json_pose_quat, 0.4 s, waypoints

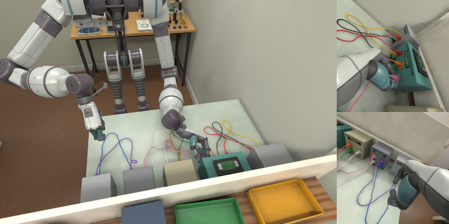R 611 -134 162, 1 14 -99, 100 -1 0, 10, tips 24 37 133, 26 80 135, 9 54 93. L 783 325 67, 96 1 -29, 11 -94 32, 10, tips 21 -37 153, 23 -79 155, 8 -55 96. Base. Camera 1180 28 943, -63 17 -76, 21 98 4
{"right": {"position": [0.611, -0.134, 0.162], "rotation": [0.048, -0.708, -0.702, -0.052], "gripper": 0.010, "thumb": [0.024, 0.037, 0.133], "index": [0.026, 0.080, 0.135], "middle": [0.009, 0.054, 0.093]}, "left": {"position": [0.783, 0.325, 0.067], "rotation": [0.097, 0.792, 0.142, 0.586], "gripper": 0.010, "thumb": [0.021, -0.037, 0.153], "index": [0.023, -0.079, 0.155], "middle": [0.008, -0.055, 0.096]}, "base": [0.000, 0.000, 0.000]}

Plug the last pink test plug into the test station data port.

{"right": {"rotation": [0.047, -0.711, -0.699, -0.053], "gripper": 0.011, "thumb": [0.024, 0.036, 0.133], "middle": [0.009, 0.055, 0.092]}, "left": {"position": [0.767, 0.323, 0.082], "rotation": [0.099, 0.792, 0.145, 0.585], "gripper": 0.009, "middle": [0.008, -0.053, 0.096]}}
